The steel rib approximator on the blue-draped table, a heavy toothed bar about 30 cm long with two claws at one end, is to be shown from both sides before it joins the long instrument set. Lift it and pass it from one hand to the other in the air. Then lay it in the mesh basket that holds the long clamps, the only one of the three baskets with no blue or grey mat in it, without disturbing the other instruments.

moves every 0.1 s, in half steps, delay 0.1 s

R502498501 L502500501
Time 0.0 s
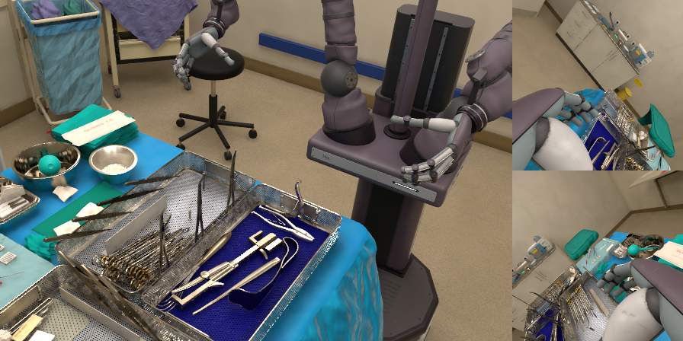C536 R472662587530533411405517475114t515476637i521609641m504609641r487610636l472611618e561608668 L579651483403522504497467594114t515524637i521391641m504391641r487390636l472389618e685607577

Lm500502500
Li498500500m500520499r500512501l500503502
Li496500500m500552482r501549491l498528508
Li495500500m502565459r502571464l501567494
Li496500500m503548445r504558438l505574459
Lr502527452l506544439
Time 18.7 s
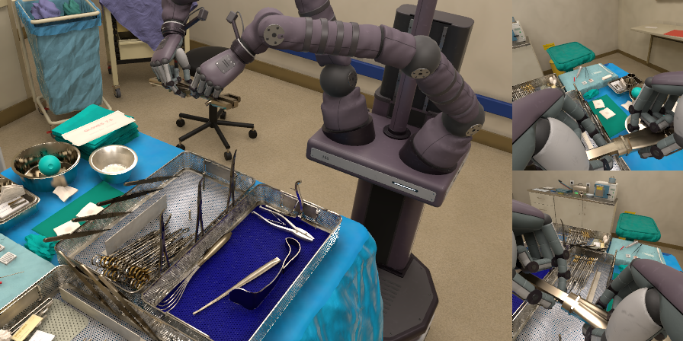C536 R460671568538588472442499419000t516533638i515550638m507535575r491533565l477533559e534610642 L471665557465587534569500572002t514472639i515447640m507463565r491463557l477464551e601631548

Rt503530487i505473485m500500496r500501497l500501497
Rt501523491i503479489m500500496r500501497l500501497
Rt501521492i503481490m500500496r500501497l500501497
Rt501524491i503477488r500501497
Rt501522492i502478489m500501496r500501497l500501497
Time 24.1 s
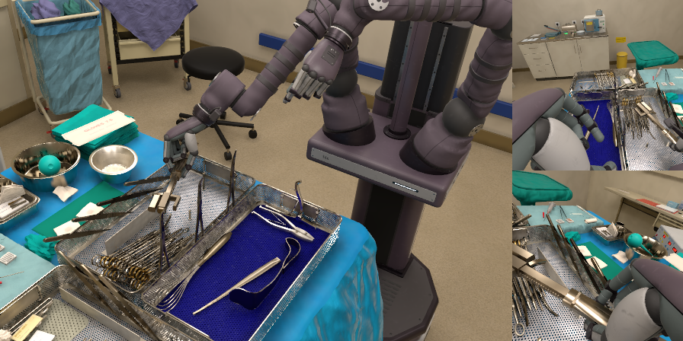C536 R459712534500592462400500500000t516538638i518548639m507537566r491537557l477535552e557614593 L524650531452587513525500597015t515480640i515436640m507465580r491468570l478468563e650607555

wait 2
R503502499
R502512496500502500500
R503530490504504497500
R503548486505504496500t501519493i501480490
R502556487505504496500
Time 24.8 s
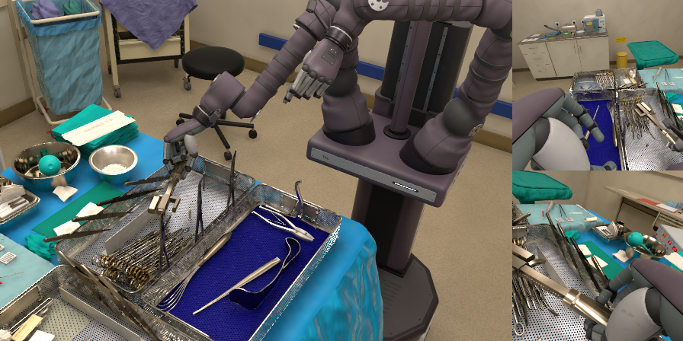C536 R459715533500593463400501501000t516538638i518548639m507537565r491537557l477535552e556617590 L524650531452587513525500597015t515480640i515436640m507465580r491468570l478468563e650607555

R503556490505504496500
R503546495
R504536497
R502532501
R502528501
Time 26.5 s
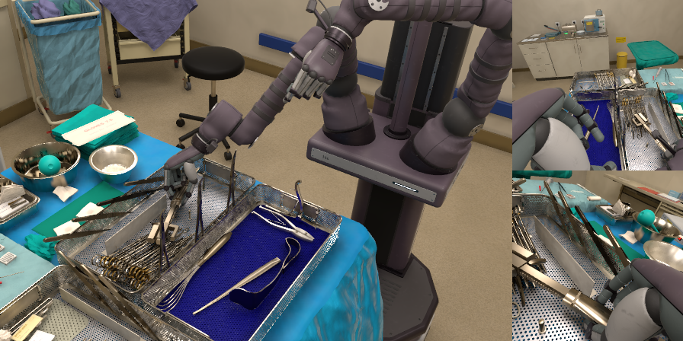C536 R459732531502594466400503503000t517537638i518549640m507537565r491537557l477535552e554626579 L524650531452587513525500597015t515480640i515436640m507465580r491468570l478468563e650607555

Rt500496500i501504500
Rt499485501i500513500m500498507r500497506l500498505
Rt499483500i498513499m500499507r500496508l501497507
Rt499484500i498511499m500499508r500497509l501497507
Rt499495501i498503500m500500507r500499507l500499505
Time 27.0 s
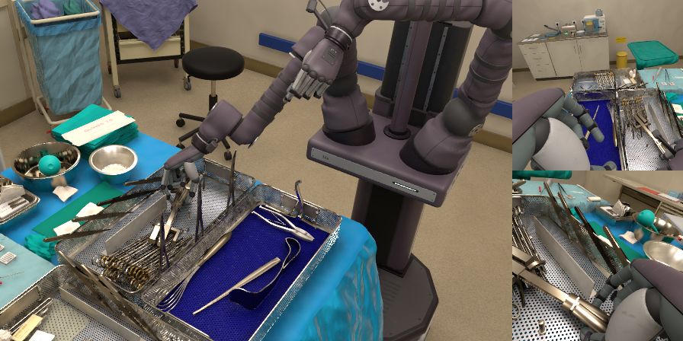C536 R459732531502594465400503503013t516522639i517564640m507536571r491534562l478533556e554626579 L524650531452587513525500597015t515480640i515436640m507465580r491468570l478468563e650607555

Rt500501501i499498500m500499506l500499503
Ri499496500m500499504r500499503l500500502
Rt500502500
Rt500501500i500498500m500500501l500500501
hold
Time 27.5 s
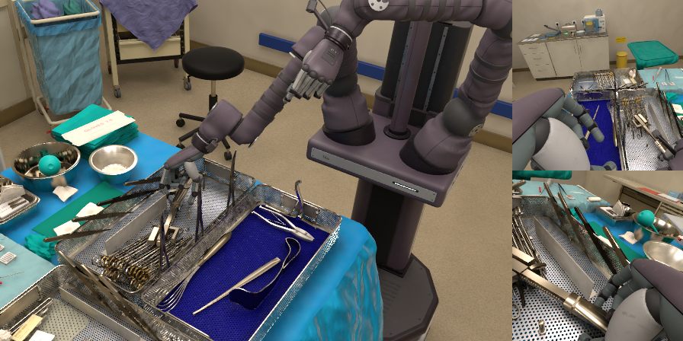C536 R459732532502594465400503503017t515518640i515566640m507535579r491532570l478532562e554626579 L524650531452587513525500597015t515480640i515436640m507465580r491468570l478468563e650607555

Ri501498500
hold
hold
Ri500498500
hold
Ri500498500
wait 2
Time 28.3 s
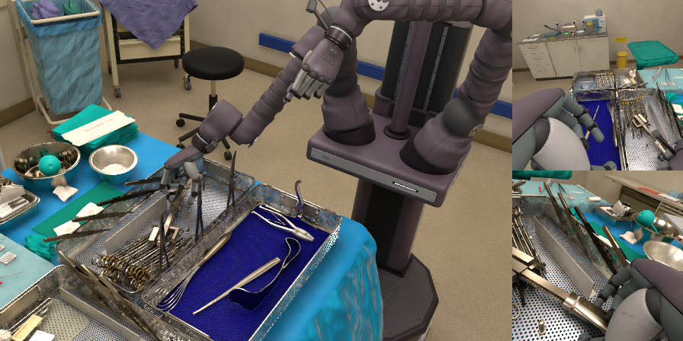C536 R459732532502594465400503503016t515519640i515565641m507535580r491532570l478532563e554626579 L524650531452587513525500597015t515480640i515436640m507465580r491468570l478468563e650607555

hold
R502490501i500498499
R503480504
R503460504
R504442506
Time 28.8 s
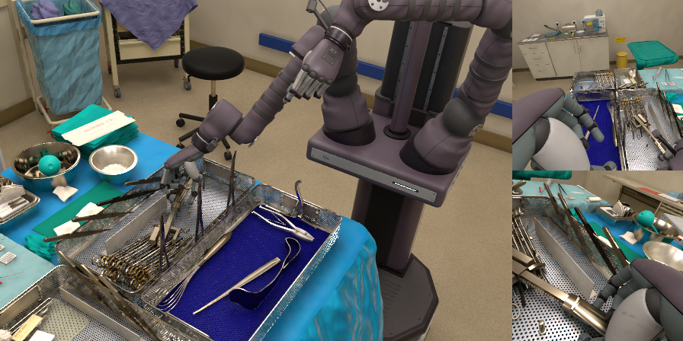C536 R459730532502594465400503503016t515519640i515564640m507535580r491532570l478532563e555624580 L524650531452587513525500597015t515480640i515436640m507465580r491468570l478468563e650607555

R504424509i500501500
R508412515
R517398524e517444581
R528388537e525438596
R539380547e535436612
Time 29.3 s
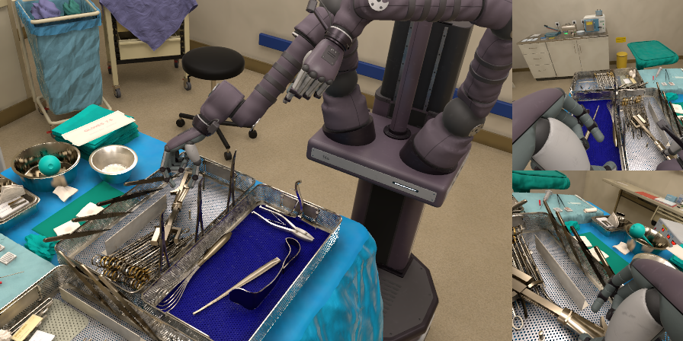C536 R461715534502594465400503503016t515519640i515565640m507535580r491532570l478532563e557614593 L524650531452587513525500597015t515480640i515436640m507465580r491468570l478468563e650607555

R546378555e539440621
R544386554500500500500e537450617
R541402548e530462603
R529430535e520476575
R519458523e512486547
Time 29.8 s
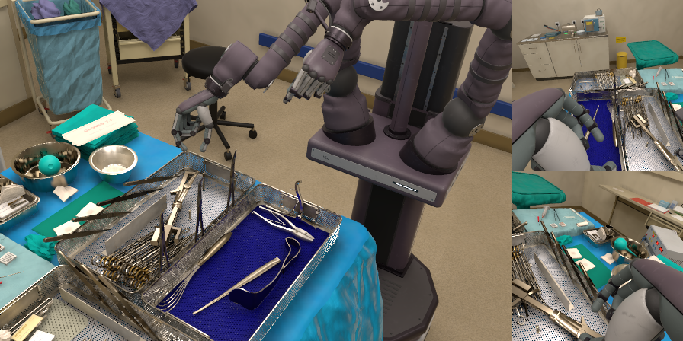C536 R468693543501594465400502503016t515519640i515565640m507535580r491532570l478532563e565605614 L524650531452587513525500597015t515480640i515436640m507465580r491468570l478468563e650607555

Re504494522
hold
hold
hold
hold
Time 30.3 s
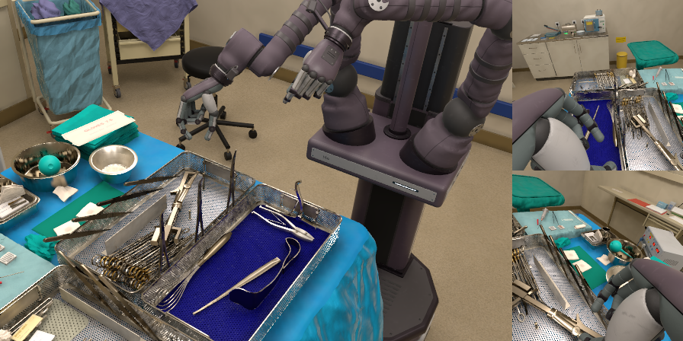C536 R470690546502594465400503503016t515519640i515565640m507535580r491532570l478532563e565604617 L524650531452587513525500597015t515480640i515436640m507465580r491468570l478468563e650607555

hold
hold
hold
R502500501
hold
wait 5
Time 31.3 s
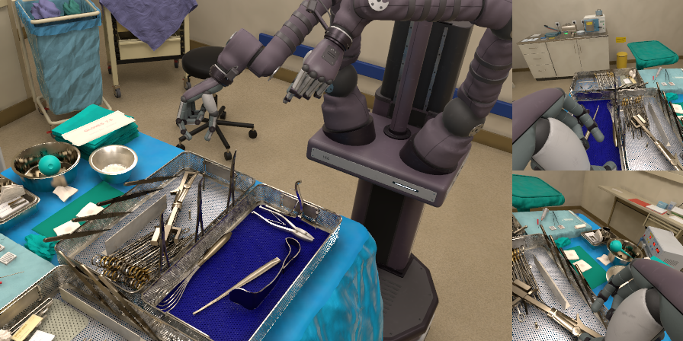C536 R470690545502594465400503503016t515519640i515565640m507535580r491532570l478532563e565604617 L524650531452587513525500597015t515480640i515436640m507465580r491468570l478468563e650607555

hold
hold
hold
hold
hold
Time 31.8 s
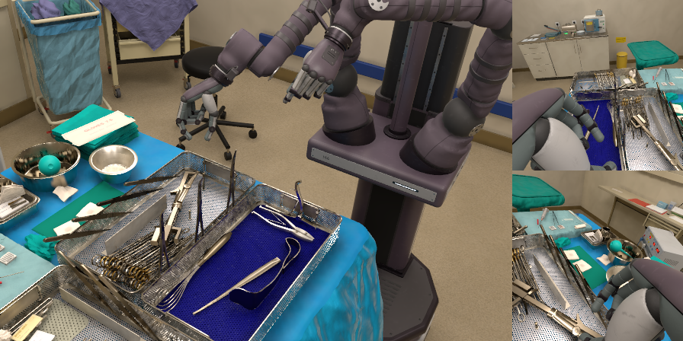C536 R470690545502594465400503503016t515519640i515565640m507535580r491532570l478532563e565604617 L524650531452587513525500597015t515480640i515436640m507465580r491468570l478468563e650607555

done
